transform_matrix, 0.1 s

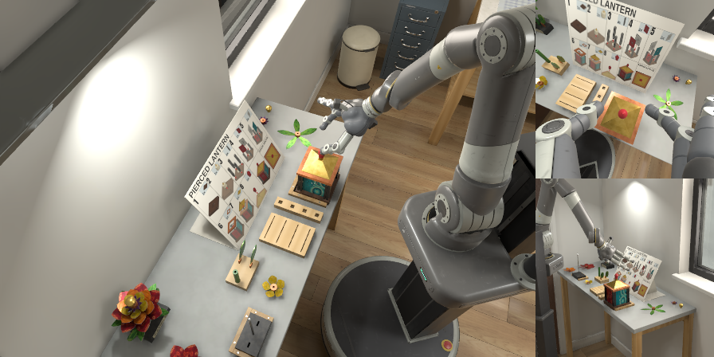R 264 -396 1148, 59 -21 -78, -28 -96 4, 70, tips 0 -47 176, 30 125 157, 0 45 178, -30 124 157. Base. Camera 589 357 2154, -10 -54 -84, -97 22 -3
matrix: 0.754 -0.280 0.594 0.264 -0.191 -0.959 -0.209 -0.396 0.628 0.044 -0.777 1.148; gripper: 0.070; thumb: 0.000 -0.047 0.176; index: 0.030 0.125 0.157; middle: 0.000 0.045 0.178; ring: -0.030 0.124 0.157
base: 0.000 0.000 0.000

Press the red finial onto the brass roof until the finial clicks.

matrix: 0.753 -0.278 0.597 0.264 -0.191 -0.960 -0.206 -0.397 0.630 0.041 -0.776 1.155; gripper: 0.071; thumb: 0.000 -0.047 0.175; index: 0.030 0.124 0.158; middle: 0.000 0.046 0.178; ring: -0.030 0.124 0.158
